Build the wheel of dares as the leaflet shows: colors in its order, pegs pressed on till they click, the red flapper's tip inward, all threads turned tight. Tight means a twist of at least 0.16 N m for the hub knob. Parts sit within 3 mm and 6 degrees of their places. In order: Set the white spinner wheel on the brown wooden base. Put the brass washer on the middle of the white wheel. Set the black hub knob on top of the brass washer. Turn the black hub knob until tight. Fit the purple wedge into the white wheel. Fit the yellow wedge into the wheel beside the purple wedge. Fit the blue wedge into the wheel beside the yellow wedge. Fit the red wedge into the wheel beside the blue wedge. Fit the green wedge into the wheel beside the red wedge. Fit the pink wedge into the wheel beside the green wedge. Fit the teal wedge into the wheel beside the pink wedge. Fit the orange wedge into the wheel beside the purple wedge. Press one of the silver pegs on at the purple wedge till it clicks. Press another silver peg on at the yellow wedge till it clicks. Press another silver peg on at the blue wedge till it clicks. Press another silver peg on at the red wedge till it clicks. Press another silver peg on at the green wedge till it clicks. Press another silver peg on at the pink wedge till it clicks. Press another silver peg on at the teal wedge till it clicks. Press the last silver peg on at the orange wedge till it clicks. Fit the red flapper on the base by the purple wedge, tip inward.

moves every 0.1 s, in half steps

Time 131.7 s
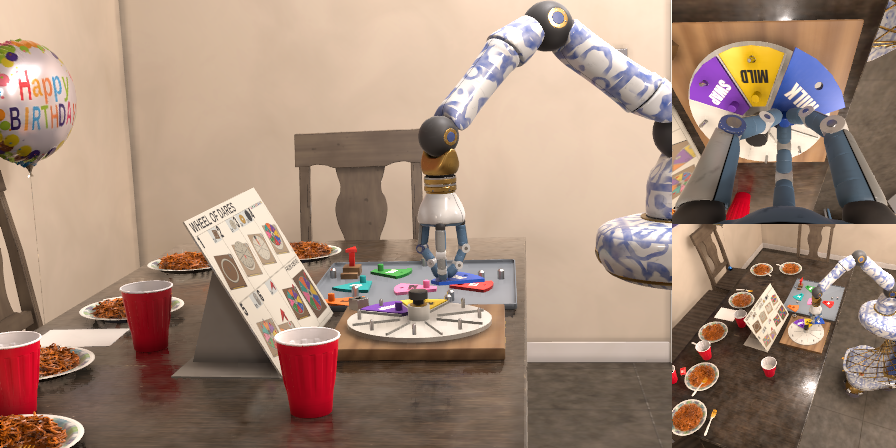C510 R545612744500600500577500436007t500489645i510506646m490506646e603501776

R492540488
R499524497499500502500
hold
hold
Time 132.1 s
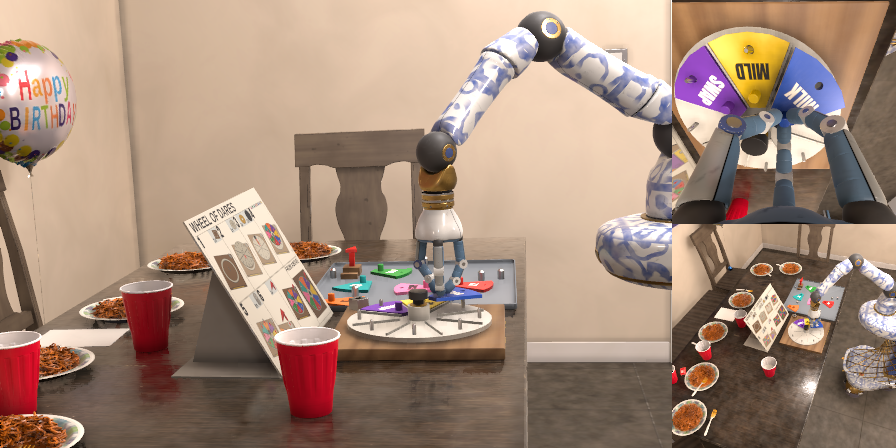C510 R544617742500600500577500436007t500489645i510506646m490506646e600505775

hold
R498502504499500497500
R498506504496498494500
R498508504
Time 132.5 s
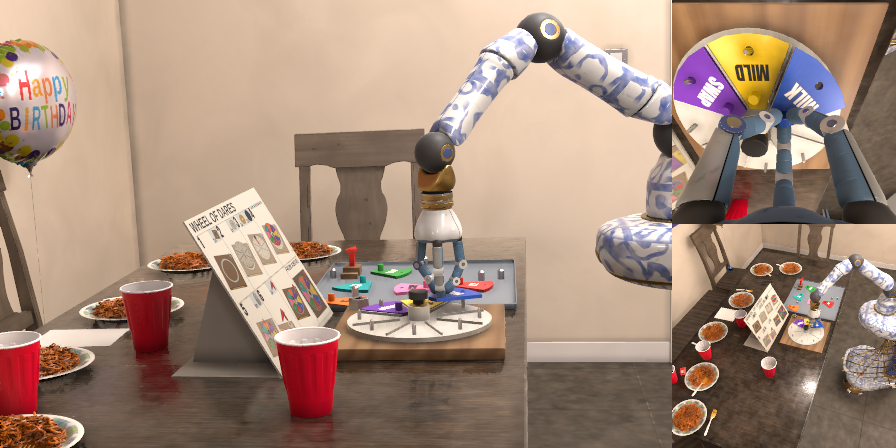C510 R544618743502600499577498437007t500489645i510506646m490506646e599506776

R499510502
R503510499
R503512499
R502514501
